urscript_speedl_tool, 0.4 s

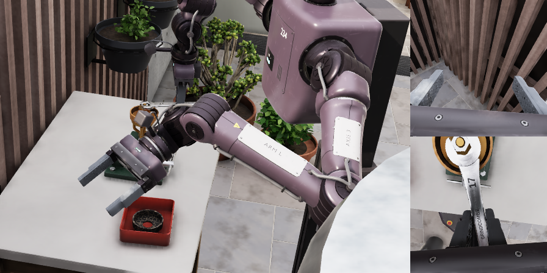R 11 823 1550, 0 100 2, -10 -2 99, 19. L -130 746 1010, -71 47 -53, -60 0 80, 98. Base. Camera 1839, 5 51 86, 100 -9 0

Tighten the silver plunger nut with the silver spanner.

speedl(in_tool([-0.001, -0.019, 0.000, -0.01, 0.00, 0.20]), a=5) # right
rq_move(254) # right
speedl(in_tool([0.000, 0.000, 0.000, 0.00, 0.00, 0.00]), a=5) # left
rq_move(28) # left
set_base([0.000, 0.000, 0.000])
